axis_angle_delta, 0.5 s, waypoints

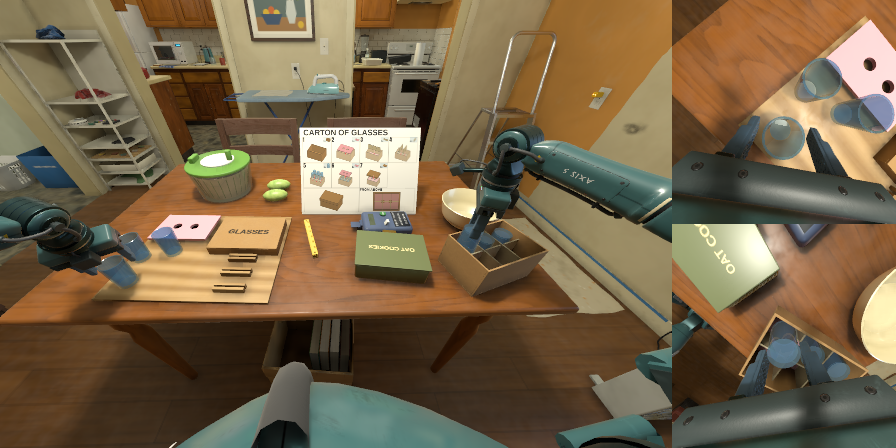R 472 -423 904, -1 -1 -100, 82 -57 0, 43. L 558 471 841, 35 16 -92, 43 -90 0, 66. Base. Head -9 40. Camera 113 -14 1267, 76 -12 -64, -16 -99 0

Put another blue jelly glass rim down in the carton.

right position: -0.1 0.0 -4.6; rotation: 0.20 -0.18 -0.96 0.1; gripper: 3.4
left position: 0.2 0.1 -1.1; rotation: 0.46 -0.88 -0.11 0.1
